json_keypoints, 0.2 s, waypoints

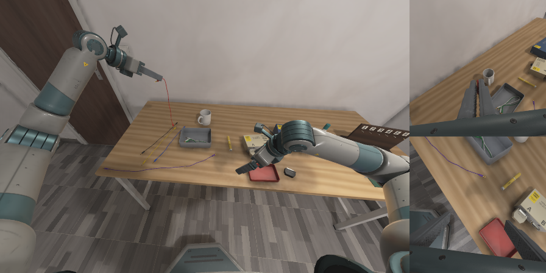R 471 -212 170, 32 21 -92, 64 -76 6, 128. L 792 184 413, 58 -53 -61, -68 -73 -1, 6. Base. Camera 137 -4 673, 70 -3 -71, -4 -100 0
{"right": {"points": [432.6, -236.7, 280.7, 423.7, -155.7, 165.7, 519.1, -268.6, 173.9]}, "left": {"points": [722.4, 248.5, 486.5, 783.1, 174.7, 412.7, 801.1, 194.1, 412.9]}, "base": [0.0, 0.0, 0.000]}

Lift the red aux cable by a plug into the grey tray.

{"right": {"points": [432.5, -236.7, 280.7, 423.7, -155.6, 165.7, 519.1, -268.5, 174.1]}, "left": {"points": [698.9, 212.3, 486.5, 759.8, 139.2, 412.7, 774.0, 153.8, 412.8]}}
